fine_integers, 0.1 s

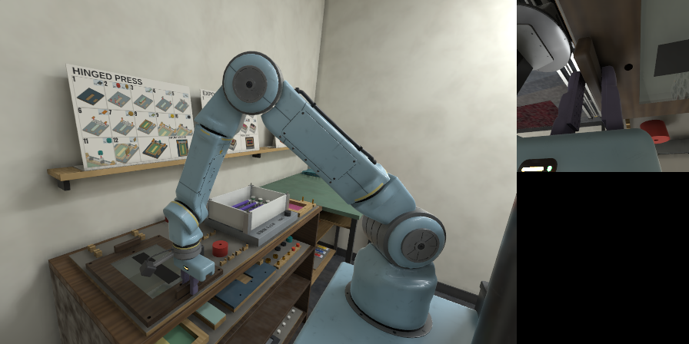R 479 197 842, 0 -1 -100, 100 -1 0, 20. Base. Camera 61 528 1254, 54 -81 -21, -82 -57 6
47895,19689,84184,22276,22098,-63,2001,0,0,0

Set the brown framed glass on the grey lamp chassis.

47922,19681,84203,22309,22128,-82,2001,-3,17,1
